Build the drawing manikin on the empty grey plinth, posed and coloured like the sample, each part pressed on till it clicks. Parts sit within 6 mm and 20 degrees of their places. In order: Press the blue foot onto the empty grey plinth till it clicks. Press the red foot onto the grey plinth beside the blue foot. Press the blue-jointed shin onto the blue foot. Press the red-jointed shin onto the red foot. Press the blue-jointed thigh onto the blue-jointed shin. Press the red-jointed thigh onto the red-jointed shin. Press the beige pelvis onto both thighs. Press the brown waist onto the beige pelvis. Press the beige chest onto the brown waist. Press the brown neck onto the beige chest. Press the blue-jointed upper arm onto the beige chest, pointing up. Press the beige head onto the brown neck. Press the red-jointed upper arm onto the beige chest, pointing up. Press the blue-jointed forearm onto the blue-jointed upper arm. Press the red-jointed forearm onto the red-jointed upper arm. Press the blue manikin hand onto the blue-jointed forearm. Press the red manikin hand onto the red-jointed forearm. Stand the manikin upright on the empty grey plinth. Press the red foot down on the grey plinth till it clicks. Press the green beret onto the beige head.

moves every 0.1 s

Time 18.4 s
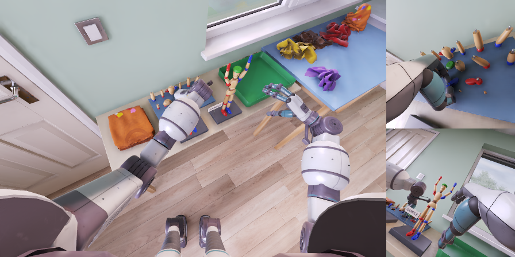C562 R595649362435550557462414533119t521486652i530630654m506630654e602647223 L491693389500600500586500448002t524459632i527427635m509446584e454643276

hold
Lm500499498
L500501500499501500500
hold
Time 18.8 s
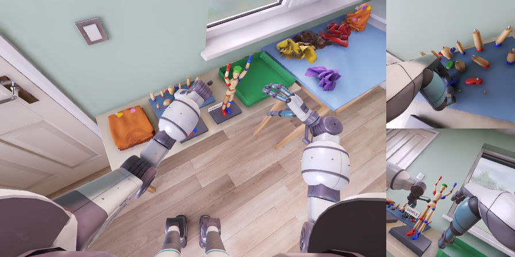C562 R595649362435550557462414533119t521486652i530630654m506630654e602647223 L491693389500600500585500448002t524459632i527427635m509445581e454643276

hold
hold
hold
L500496500
L500491499
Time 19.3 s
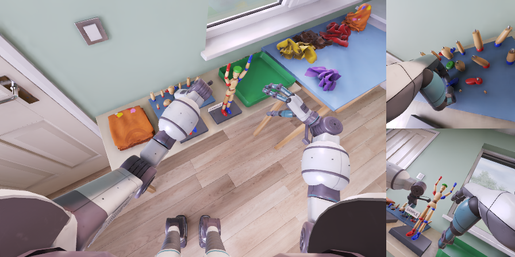C562 R595649362435550557462414533119t521486652i530630654m506630654e602647223 L491692389500600500585500447003t524459632i527427635m509445581e453643276

L500488498500504500500
L501488495500510500500
L501492492500515500500
L502494490500518500500
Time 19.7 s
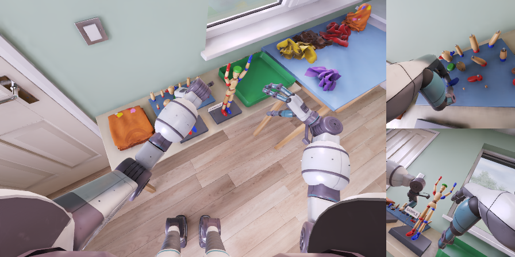C562 R595649362435550557462414533119t521486652i530630654m506630654e602647223 L491688387499600500576500435003t524459632i527427635m509445581e449644274

L502497489500519500500
L502498490500520499500e470503489
L502498490500520499500e468501491
L500499489500520499500e463497495
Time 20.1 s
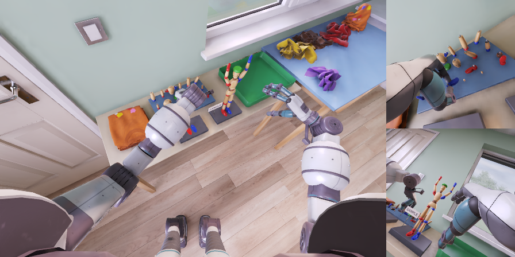C562 R595649362435550557462414533119t521486652i530630654m506630654e602647223 L492687383499600500558500419003t524459632i527427635m509445581e437645270

L501499488500519499500e464496495
L500499488500519499500
L501499488499520499500
L501498488499520499500
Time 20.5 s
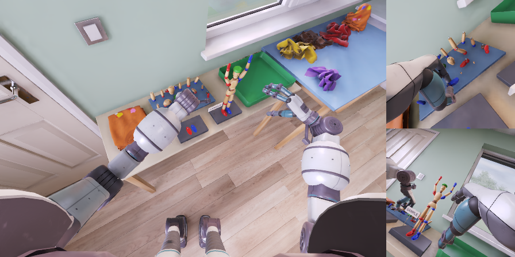C562 R595649362435550557462414533119t521486652i530630654m506630654e602647223 L492686378499600500530500405003t524459632i527427635m509445581e424644268

L500497488500520499500
L500498488500519499500
L500498488500519499500e470491497
L501498487500520499500e470489499
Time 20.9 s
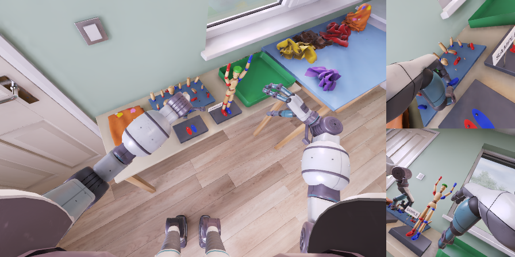C562 R595649362435550557462414533119t521486652i530630654m506630654e602647223 L493685372499600500503500400003t524459632i527427635m509445581e413641266

L500498488500520499500
L501498488499520499500
L501497489499519499500
L502497489499519499500
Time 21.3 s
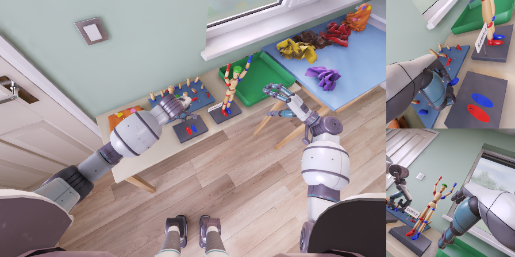C562 R595649362435550557462414533119t521486652i530630654m506630654e602647223 L493684367499600500475500403003t524459632i527427635m509445581e402636266

L503498490500520499500
L503498491500520499500
L504498491499520499500
L505498492499519499500
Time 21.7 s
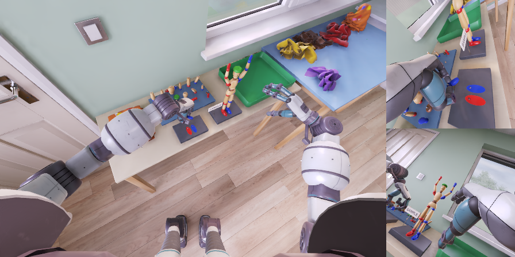C562 R595649362435550557462414533119t521486652i530630654m506630654e602647223 L495683363499600501449500414003t524459632i527427635m509445581e394631268

L506499493499519499500
L507499494499520499500
L507498495499520499500e488481518
L507499495500520499500
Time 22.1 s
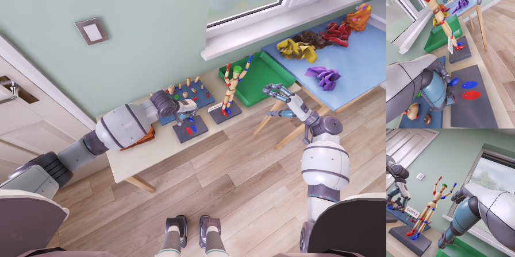C562 R595649362435550557462414533119t521486652i530630654m506630654e602647223 L497683361499600500430500429003t524459632i527427635m509445581e389625274

L508499495500519499500
L509500495499519500500
L509499496499520500500
L509500497499520500500
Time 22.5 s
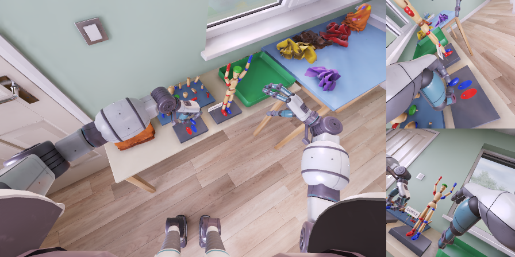C562 R595649362435550557462414533119t521486652i530630654m506630654e602647223 L501683358499600501411500454003t524459632i527427635m509445581e387619281

L510502497499520499500
L511502497499519499500
L509503498499516499500
L506505499499511500500
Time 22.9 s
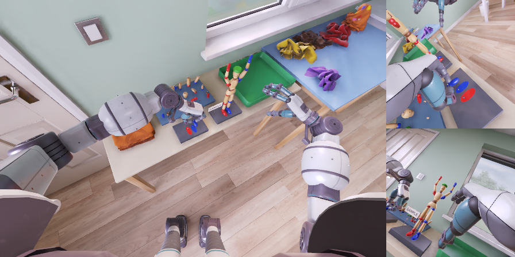C562 R595649362435550557462414533119t521486652i530630654m506630654e602647223 L505684357500600500403500477003t524459632i527427635m509445581e389616287

L503503500500506500500
hold
hold
L500500500
hold
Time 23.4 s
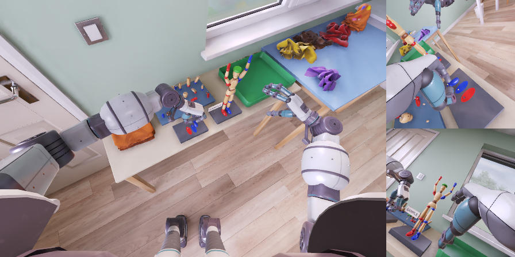C562 R595649362435550557462414533119t521486652i530630654m506630654e602647223 L506684357500600501402500480003t524459632i527427635m509445581e390616288

hold
L500500499499500500500
L499501498
L498501497499499501500
L497502496499499501500
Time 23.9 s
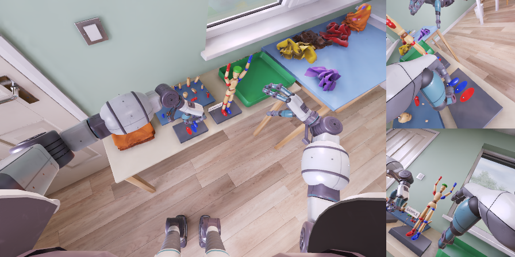C562 R595649362435550557462414533119t521486652i530630654m506630654e602647223 L505685356500600499402500479003t524459632i527427635m509445581e390616288

L498502495499499501500
L497503495498499501500
L498503495498499502500
L497503496498499502500
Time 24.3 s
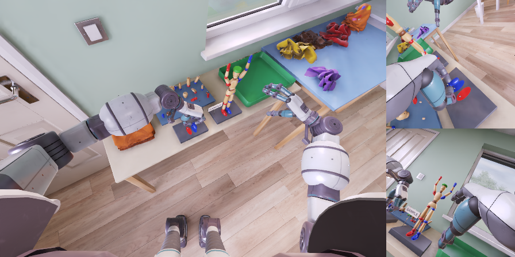C562 R595649362435550557462414533119t521486652i530630654m506630654e602647223 L504685355498600498402498478003t524459632i527427635m509445581e389616288

L498503497498499501500
L498504498499499501500
L499505498499499501500
L500504499
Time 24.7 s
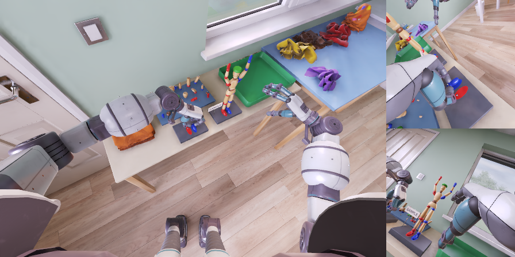C562 R595649362435550557462414533119t521486652i530630654m506630654e602647223 L503687353496600495403495477003t524459632i527427635m509445581e390616287

L500503500
L500502500
L500503500
L500503500
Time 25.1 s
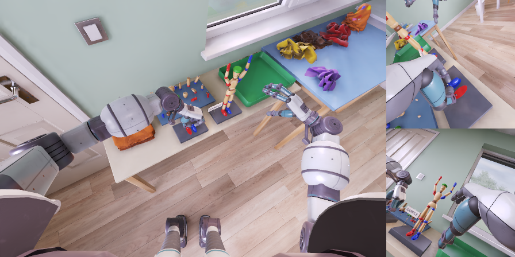C562 R595649362435550557462414533119t521486652i530630654m506630654e602647223 L503688353496600495403495477003t524459632i527427635m509445581e390616287

L501504500
L500505500
L500505500
L500505500
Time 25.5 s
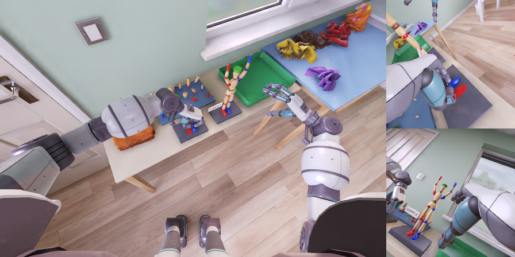C562 R595649362435550557462414533119t521486652i530630654m506630654e602647223 L503690353496600495403495477002t524459632i527427635m509445581e390617287

hold
hold
L500502500
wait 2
L500500500
hold
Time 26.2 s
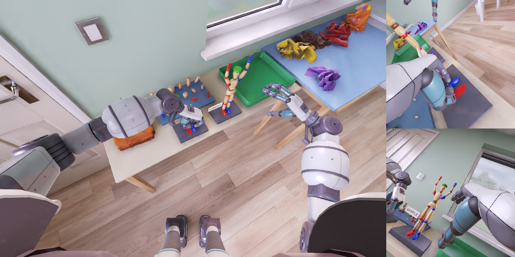C562 R595649362435550557462414533119t521486652i530630654m506630654e602647223 L503691353496600495403495477002t524459632i527427635m509445581e391617287

hold
hold
L500500500
hold
hold
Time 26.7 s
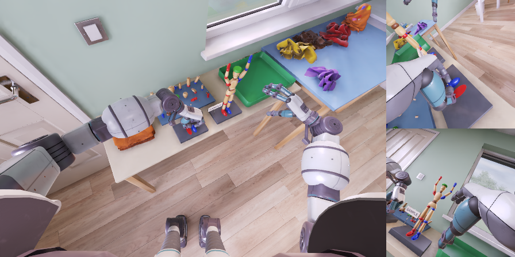C562 R595649362435550557462414533119t521486652i530630654m506630654e602647223 L503691353496600495403495477002t524459632i527427635m509445581e391617287

hold
Lt501498500
Lt500499500i500501500
Lt500501500i500499500
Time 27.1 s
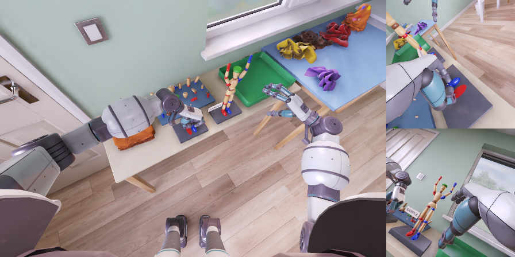C562 R595649362435550557462414533119t521486652i530630654m506630654e602647223 L503690353496600495403495477003t524459632i527427635m509445581e391617287

hold
Lt500501500i500499500
Lt500501500i500499500
Lt500503500i499497500
Lt500504500
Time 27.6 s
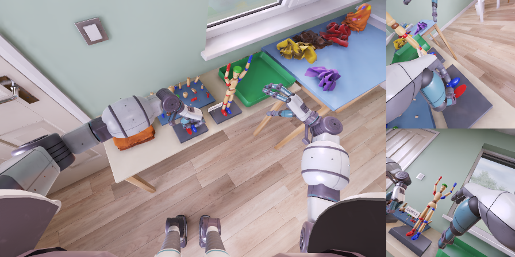C562 R595649362435550557462414533119t521486652i530630654m506630654e602647223 L503691353496600495403495477006t524461632i527425635m509445581e391617287

Lt500502500i499497500m500500502
Li500498500
hold
L500497500
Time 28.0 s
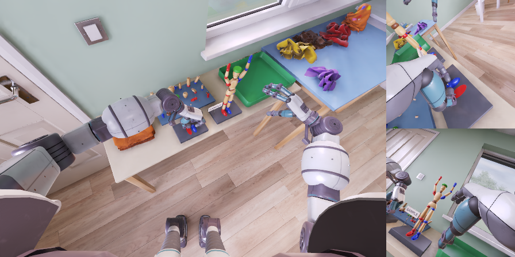C562 R595649362435550557462414533119t521486652i530630654m506630654e602647223 L503691353496600495403495477009t524463632i526422635m509445583e391617287

L500493500
L500488500m500501503
L501485501t501499501m500501506
L506488502m500500507
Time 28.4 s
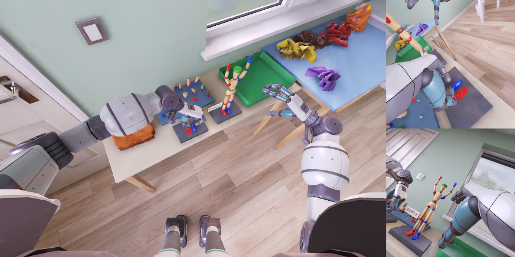C562 R595649362435550557462414533119t521486652i530630654m506630654e602647223 L504686353496600495403495477009t524463632i526422635m509446586e390616287

L510493503t500499501m500500506
L512499502
L510500503m500500502
hold
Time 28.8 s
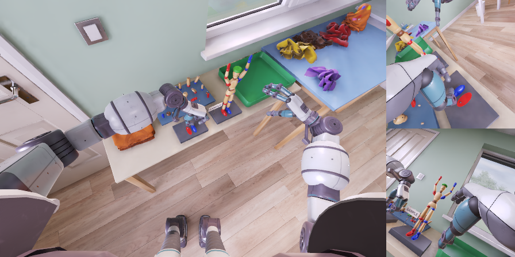C562 R595649362435550557462414533119t521486652i530630654m506630654e602647223 L508685354496600495403495477008t524462633i526422635m509446592e393617290

L502500501
Lm500500501
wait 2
L500502500
L500504500
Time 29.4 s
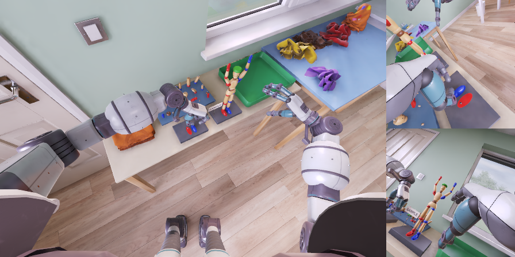C562 R595649362435550557462414533119t521486652i530630654m506630654e602647223 L508685354496600495403495477008t524462633i526422635m509446593e393617290

L500505500
L500505500
L500506500
L500508499t500501500
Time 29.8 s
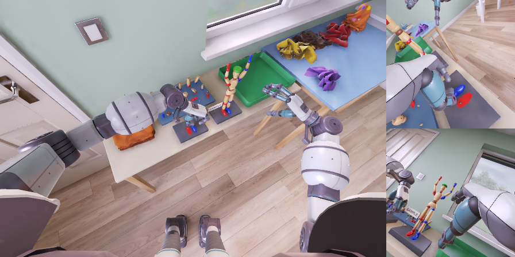C562 R595649363435550557462414533119t521486652i530630654m506630654e602647223 L508686355496600495403495477007t524461633i526422635m509446593e394617290

L500509499
L500511499
L499512500t501502503
R500501501 L500500500
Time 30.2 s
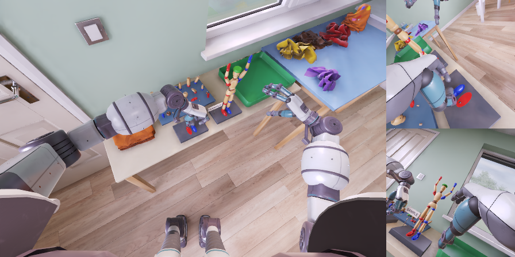C562 R595649363435550557462414533119t521486652i530630654m506630654e602647224 L508687355496600495403495477008t524462630i526422635m509446593e394617290

Lt500501504
Lt501502504
Lt500501503
hold
